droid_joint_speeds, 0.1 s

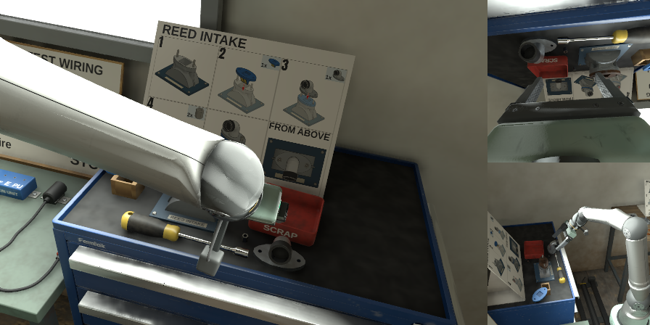R joints 24 9 -44 109 55 59 86, 375 -381 112, 68 0 -74, 0 100 0, 104. Torso joints 431. Camera -94 -447 522, 81 13 -57, 23 -97 11

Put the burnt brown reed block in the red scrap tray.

[-0.47, -0.47, 0.25, 0.21, -0.45, -0.50, 0.74, 0.06, 0.000]
